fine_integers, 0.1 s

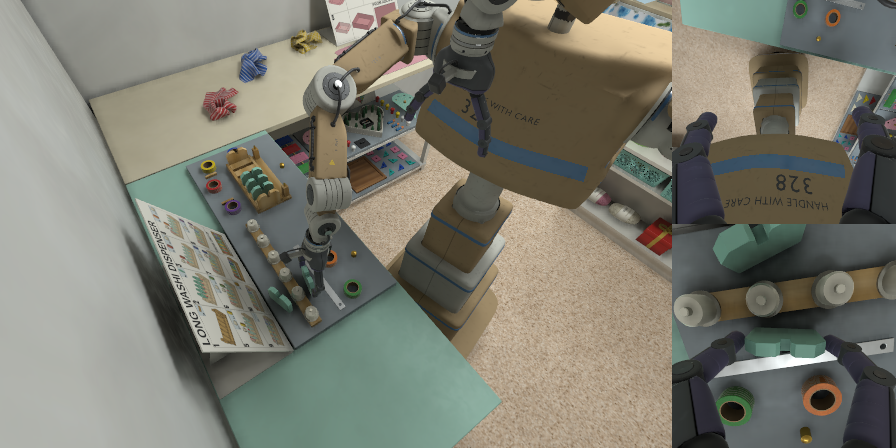R 499 -210 857, 18 -8 -98, -42 -91 0, 74, tips 0 -45 146, 0 45 147. L 279 -53 1279, 0 0 -100, 0 -100 0, 126, tips 0 75 146, 0 -74 147. Base. Camera 789 136 1675, -46 -40 -80, -66 75 0
49859,-20967,85690,30150,-6728,2962,7361,0,-4546,14609,0,4475,14651,27873,-5341,127936,-31397,11,23,12610,0,7457,14601,0,-7406,14654,0,0,0

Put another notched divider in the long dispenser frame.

49873,-20953,85723,30155,-6731,2966,6144,0,-4046,14609,0,3275,14551,27881,-5361,127921,-31401,12,27,12610,0,7457,14601,0,-7406,14654,-1,9,0
